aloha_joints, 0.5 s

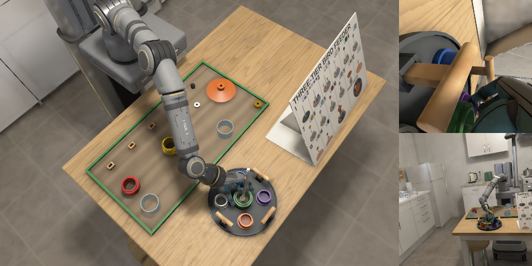R joints 10 78 -25 54 -81 -50 16, 682 -140 38, 60 -22 -77, 35 94 0, 40, tips 13 4 105, 12 75 106, 6 38 53. Torso joints 559. Base. Camera 811 -401 1001, -35 32 -88, 76 65 -7
[0.183, 1.367, -0.431, 0.938, -1.421, -0.881, 0.278, 0.49, 0.013, 0.004, 0.105, 0.012, 0.075, 0.106, 0.006, 0.038, 0.053, 0.559, 0.000, 0.000, 0.000]

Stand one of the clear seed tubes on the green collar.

[0.159, 1.202, -0.435, 1.178, -1.394, -0.895, 0.190, 0.55, 0.013, 0.000, 0.105, 0.013, 0.079, 0.106, 0.006, 0.037, 0.062, 0.559, 0.000, 0.000, 0.000]
